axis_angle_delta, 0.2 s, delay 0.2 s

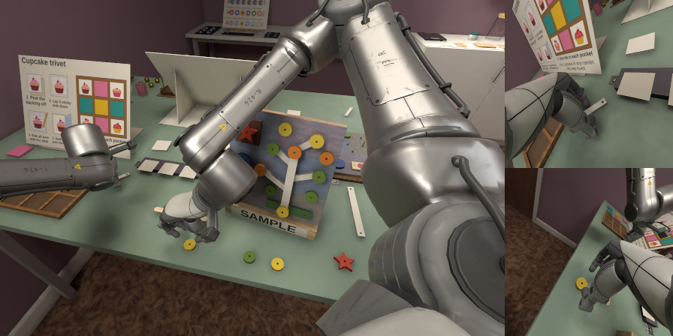R 454 -111 34, 0 0 -100, 78 63 0, 22, tips 15 24 122, 17 77 124, 7 47 80, -11 43 71. L 789 -24 5, 0 0 -100, -100 -3 0, 11, tips 16 -31 122, 18 -70 124, 7 -47 80, -11 -43 71. Base. Head -36 42. Camera 124 -51 520, 60 -44 -67, -59 -81 0

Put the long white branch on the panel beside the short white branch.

right position: 0.0 0.0 0.0; gripper: 2.3; thumb: 0.0 0.0 0.0; index: 0.0 0.1 0.0; middle: 0.0 0.0 0.0; ring: 0.0 0.0 0.0
left position: 0.1 0.0 -0.3; rotation: 0.01 -0.29 0.96 0.5; gripper: 0.8; thumb: 0.1 -0.4 0.0; index: 0.1 0.3 0.0; middle: 0.0 0.0 0.1; ring: 0.0 0.0 0.0
base: 0.0 0.0 0.0
